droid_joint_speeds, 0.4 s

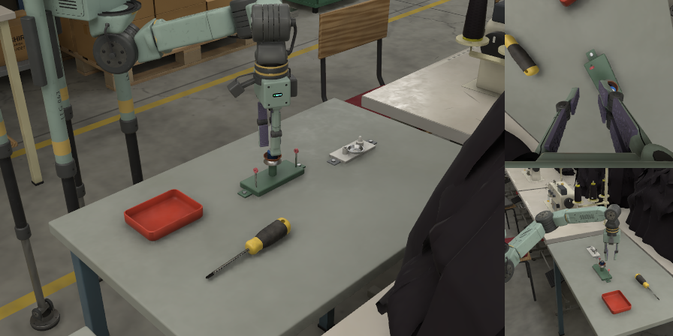R joints -20 105 79 81 77 103 77, 751 -211 120, 1 1 -100, -64 77 0, 32. Torso joints 560. Base. Camera 1233 -1251 725, -39 77 -50, 90 44 -2

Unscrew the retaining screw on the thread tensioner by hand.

[-0.24, 0.03, -0.01, 0.24, -0.09, -0.04, 1.85, 0.76, 0.002, 0.000, 0.000, 0.000]
